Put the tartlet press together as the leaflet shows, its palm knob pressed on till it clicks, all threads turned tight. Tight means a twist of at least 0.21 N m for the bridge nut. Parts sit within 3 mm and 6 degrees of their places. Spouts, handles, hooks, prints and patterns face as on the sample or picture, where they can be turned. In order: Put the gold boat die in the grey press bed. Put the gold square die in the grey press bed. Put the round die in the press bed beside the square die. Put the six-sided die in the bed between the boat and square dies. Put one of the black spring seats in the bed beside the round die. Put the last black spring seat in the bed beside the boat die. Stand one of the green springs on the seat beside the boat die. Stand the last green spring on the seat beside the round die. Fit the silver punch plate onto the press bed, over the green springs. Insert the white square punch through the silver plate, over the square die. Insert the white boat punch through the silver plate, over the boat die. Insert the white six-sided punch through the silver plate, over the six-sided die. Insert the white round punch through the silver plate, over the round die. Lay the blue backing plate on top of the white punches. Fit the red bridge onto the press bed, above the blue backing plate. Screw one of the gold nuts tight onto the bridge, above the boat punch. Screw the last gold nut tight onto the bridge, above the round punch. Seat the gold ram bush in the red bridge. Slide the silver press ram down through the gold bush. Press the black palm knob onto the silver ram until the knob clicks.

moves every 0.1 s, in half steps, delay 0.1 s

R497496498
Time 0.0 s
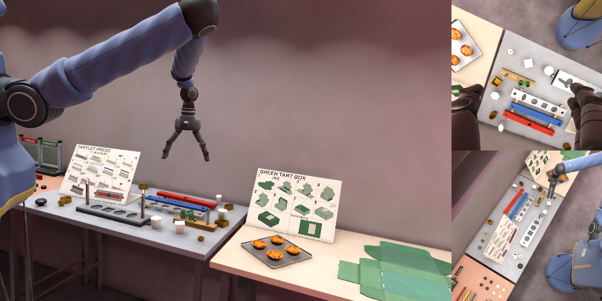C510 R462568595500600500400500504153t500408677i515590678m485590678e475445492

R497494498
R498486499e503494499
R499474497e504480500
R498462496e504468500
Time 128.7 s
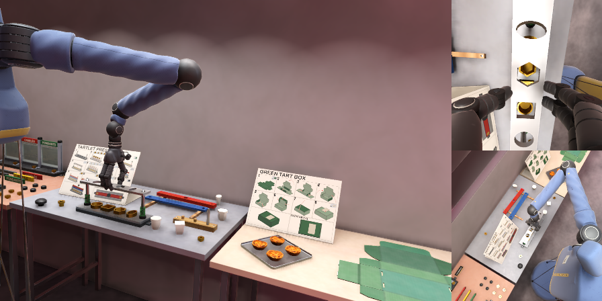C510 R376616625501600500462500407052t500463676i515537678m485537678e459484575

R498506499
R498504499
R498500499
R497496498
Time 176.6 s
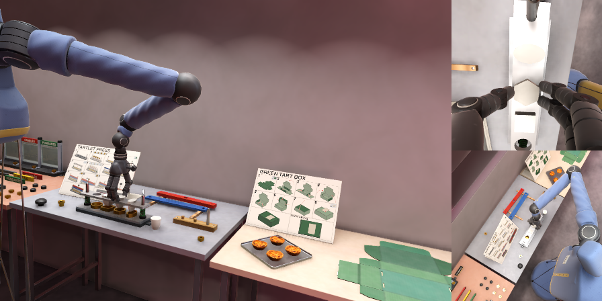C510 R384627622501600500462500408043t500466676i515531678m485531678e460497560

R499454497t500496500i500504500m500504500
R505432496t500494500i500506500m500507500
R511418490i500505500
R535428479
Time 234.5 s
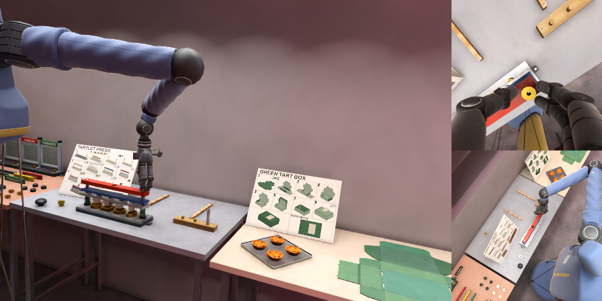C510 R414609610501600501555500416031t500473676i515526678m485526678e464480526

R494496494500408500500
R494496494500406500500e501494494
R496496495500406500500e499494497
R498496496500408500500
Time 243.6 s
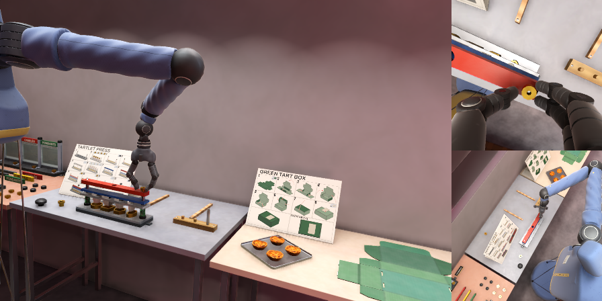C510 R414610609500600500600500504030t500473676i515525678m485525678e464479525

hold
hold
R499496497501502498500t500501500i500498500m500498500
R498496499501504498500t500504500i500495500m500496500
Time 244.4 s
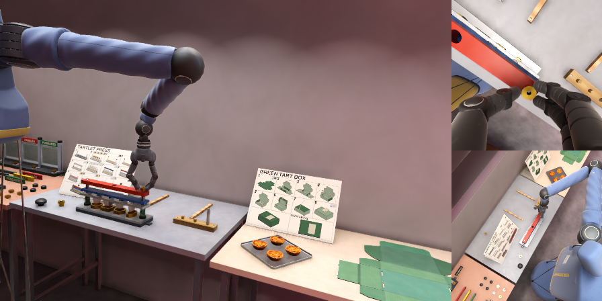C510 R414610609500600501598500518022t500477676i515521678m485522678e464479525

R497498501500592500500t500504501m500501500
R499498502500594500500t500504500
R501496503500594500500t500502499i500496499m500497500
R502498501500594500500t500507497i500492498m500493498
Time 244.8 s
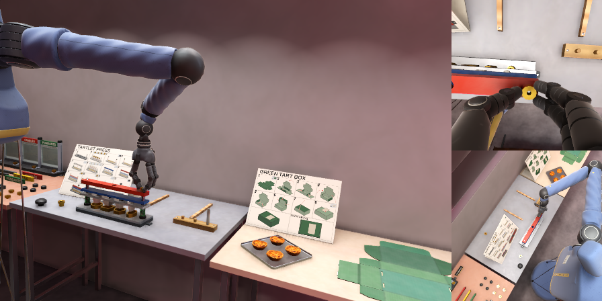C510 R414610610500600501589500454020t500481677i515522678m485522678e464479526

R502498501500594500500t500512495i500488497m500489497
R502496501500594500500t500513494i500489496
R502496501501596498500t500514495i500490497m500490497e500496500
R501496498499596497500i500490497
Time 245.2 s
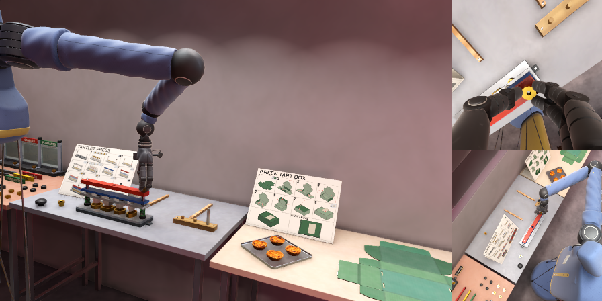C510 R414610610500600500537501407016t500482676i515519678m485520678e464480525

R501496498500594500500t500513495
R502496497500594500500
R502496497500594500500
R502498497500594500500
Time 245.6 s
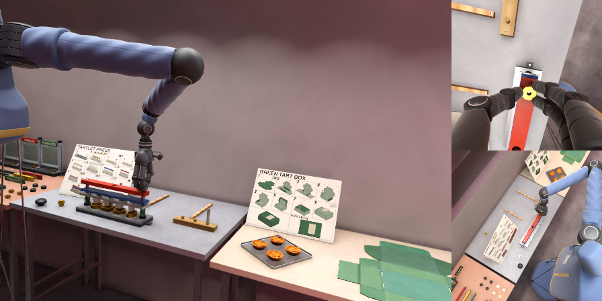C510 R415610610500600500465500406015t500482676i515519678m485520678e464479525

R500496496500594500500
R500496496501594498500
R500498496501594498500
R499496495500594500500
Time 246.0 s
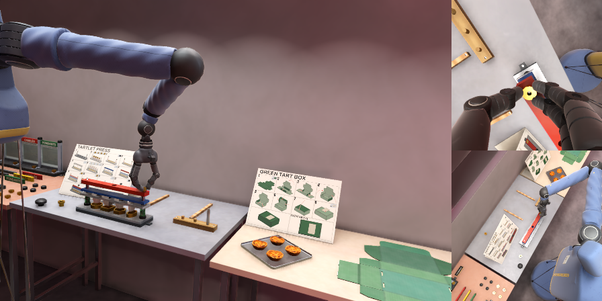C510 R416610610500600501412500453015t500482676i515519678m485520678e464480524

R499496495500594500500e502492497
R499498495500594500500
R498496496500600500500
R496496495500598500500
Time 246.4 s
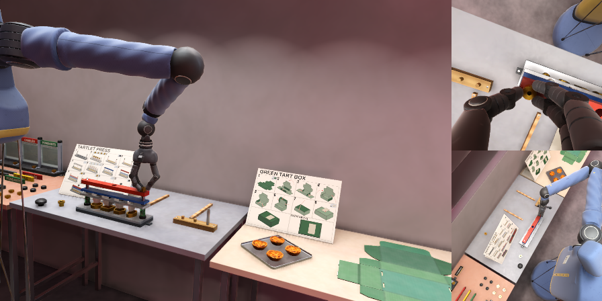C510 R416610609500600501402500521015t500482676i515519678m485520678e464479524

R496498495500594500500
R496496495500594500500
R495496497498594499500
R495498497498594499500
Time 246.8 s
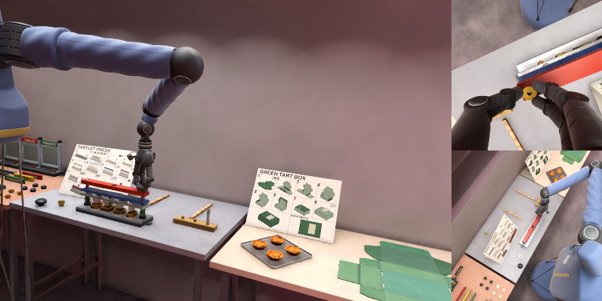C510 R415610608500600501442499581015t500482676i515519678m485520678e464479523

R497496498501594498500
R497496498501596498500
R496498500500596500500
R496498500500594500500
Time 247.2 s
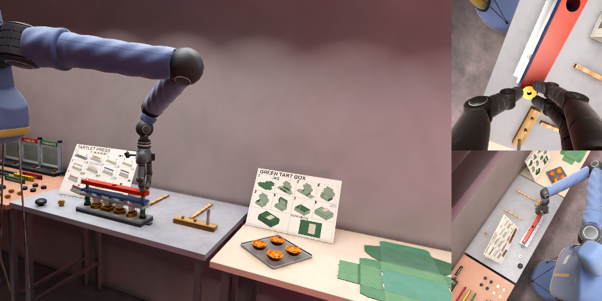C510 R415610608500600501501499600015t500482676i515519678m485520678e464480524

R496496500500594500500
R496496500500592500500e503494499
R497498501500562500500
R498496499501528498500
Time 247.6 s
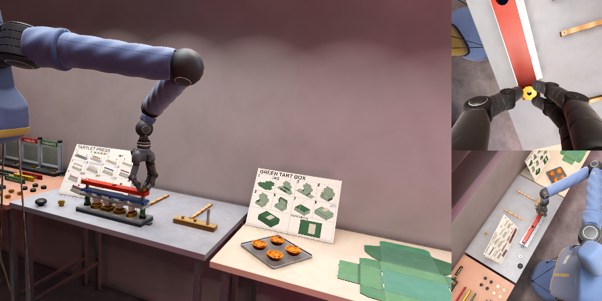C510 R414610609500600500566500575015t500482676i515519678m485520678e464480524

hold
R499498497500500500500
hold
Rt500511495i500492497m500491497
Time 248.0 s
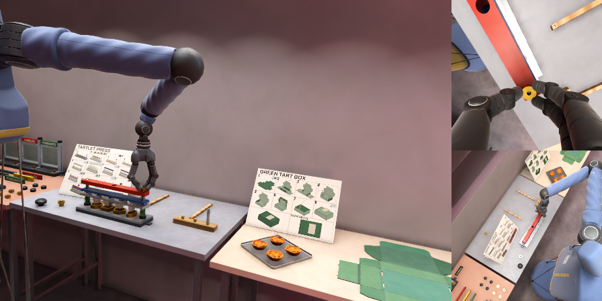C510 R414610609500600501580499560015t500482676i515519678m485520678e464479525

R499496497500498500500t500505498i500497499m500496499
R499496497500496500500t500499500i500501500m500501500
R498496496500494500500t500498500i500502500m500502500
R498498496500494500500t500497500i500503500m500504500
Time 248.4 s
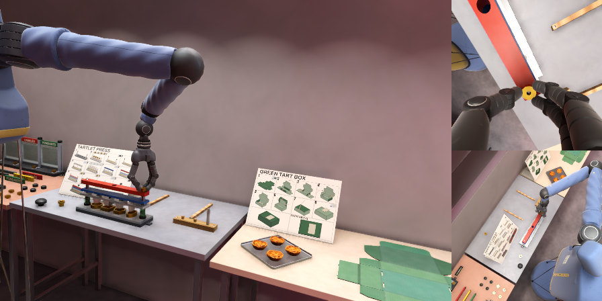C510 R414610609500600501579500561018t500480677i515520678m485520678e464479524

R499498497500486500500t500497500i500504500m500504500
R499496497500476500500t500494500i500506500m500506500
R499496497501450498500i500505500m500503500
R499498497501422498500i500503500m500501500
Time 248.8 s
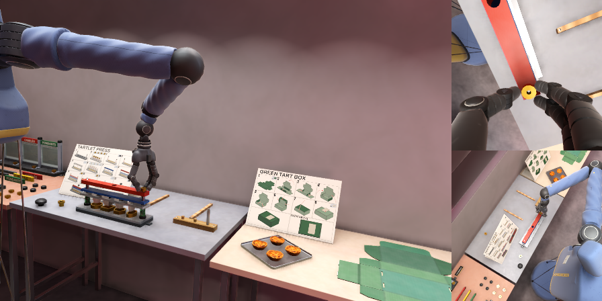C510 R414610608500600501569500573027t500476677i515525678m485525678e464479524

R499498497498408499500i500501500
R500496496498406499500t500499500i500499500
R501496498500406500500
R503496499500406500500
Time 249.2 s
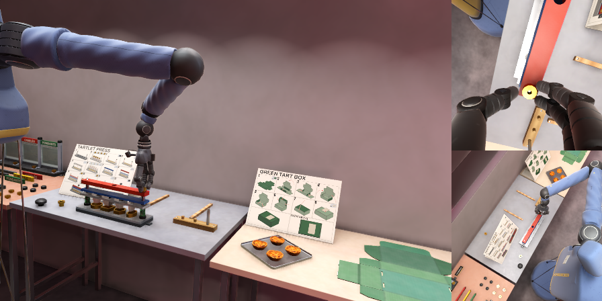C510 R415610608500600500507500600031t500473677i515526678m485526678e464480524

R502498501500406500500
R500498500500406500500
R499496502500406500500
R499496502500406500500e501496503
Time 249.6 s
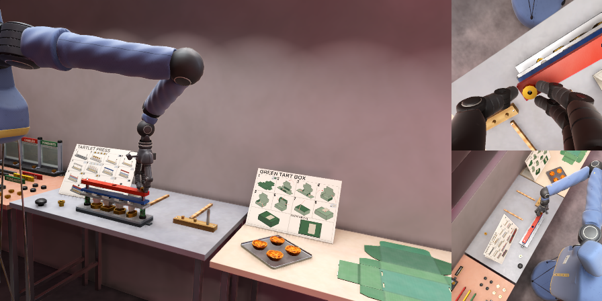C510 R416610608500600500446500584031t500473677i515526678m485526678e464480523

R499498502500406500500
R500496504500406500500
R497498501500406500500
R496496502501406498500
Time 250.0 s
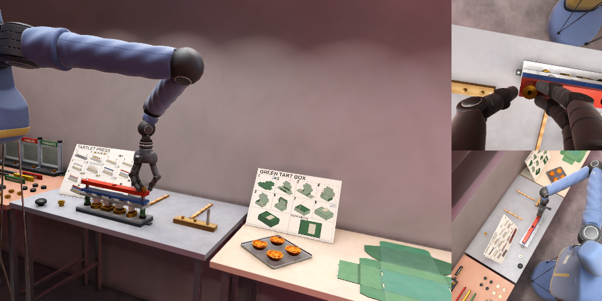C510 R416610609500600500402500520031t500473677i515526678m485526678e464479524

R496496502501406498500
R495498501500406500500
R495498501500406500500e502496501
R495496501500406500500
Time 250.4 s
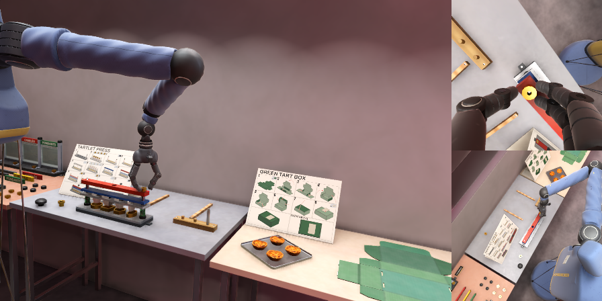C510 R416610610500600500414500450031t500473677i515526678m485526678e464480525

R495496501500406500500
R494498499500406500500
R494496499500406500500
R494496499500406500500
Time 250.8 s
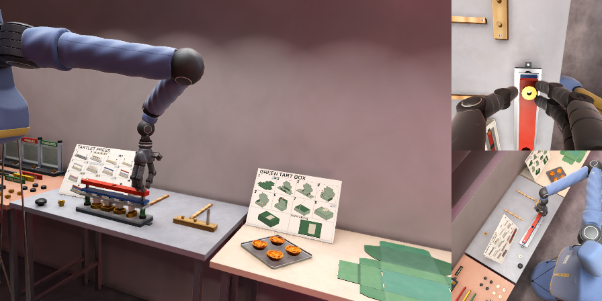C510 R415610610500600500469500405031t500473677i515526678m485526678e464480526

R494498499500406500500
R494498499501406498500
R493496496500406500500e502494497
R493496496500406500500e499494497
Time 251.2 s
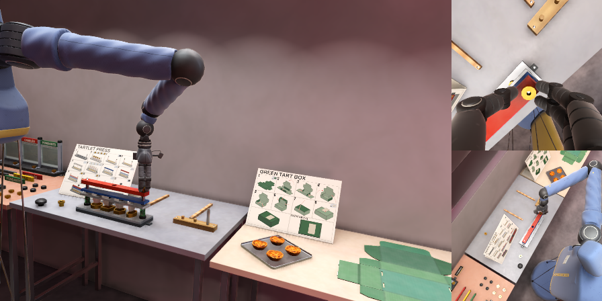C510 R414610610500600500531500405031t500473677i515526678m485526678e464480526

R495496497500406500500e501496494
R496498495500406500500
R498496496500406500500
R497498494500406500500
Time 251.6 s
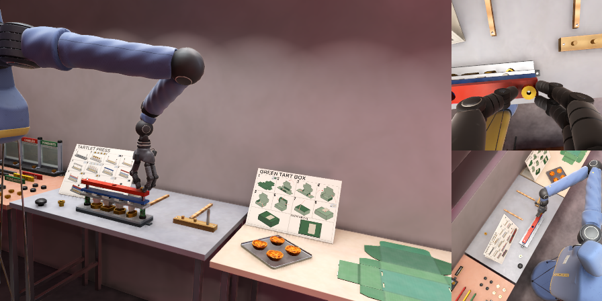C510 R414610610500600500586500449031t500473677i515526678m485526678e464479526

R497498494500412500500
R498496496500446500500
hold
R497498498500498500500
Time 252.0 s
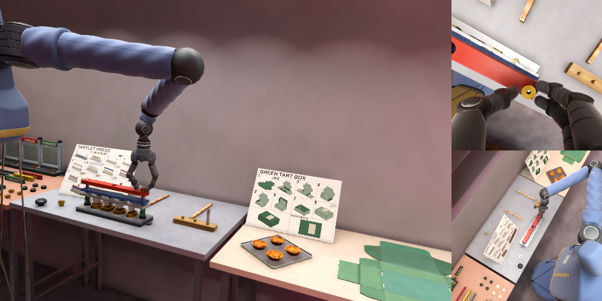C510 R414610609500600500600500506031t500473677i515526678m485526678e464479525

R497498498
Rt500504500i500495500m500496500
Rt500505500i500494500m500495500
Rt500505500i500494500m500495500
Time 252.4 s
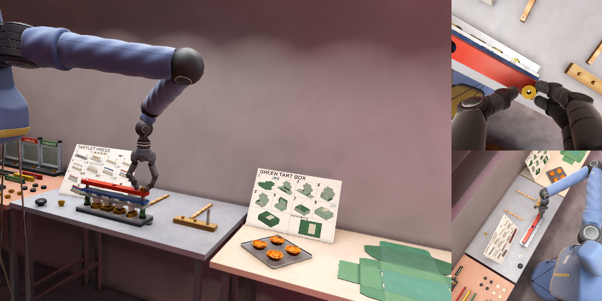C510 R414610609500600500600500507027t500475677i515523678m485524678e464479525

Rt500505500i500498500m500495500
Rt500505500i500500499m500495500
Rt500505500m500495500
Rt500501500i500498500m500499500
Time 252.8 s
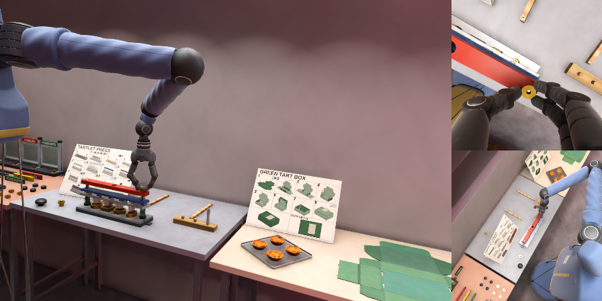C510 R414610609500600500600500507018t500480677i515522678m485519679e464479525

Rt500511495i500488496m500491496
Rt500523489i500479492m500482492
Rt500532483i500473488m500475488
R498496499500504500500t500530483i500474489
R497496501500520500500
R497496501500540500500
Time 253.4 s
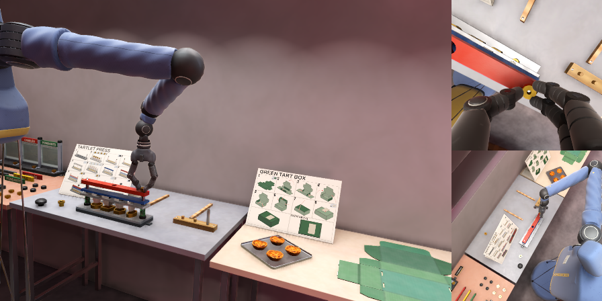C510 R414610609500600500600500506013t500483676i515519678m485516677e464479525

R499496502501564498500t500529484
R499496502501582498500
R499496502500590500500
R501496503500592500500e502494501
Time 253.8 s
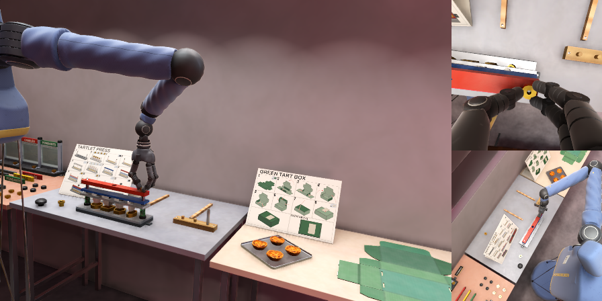C510 R413610609500600501592500461013t500483675i515519678m485516677e464480525

R501496503500594500500
R501496503500592500500
R502496501501592498500
R502496501501594498500
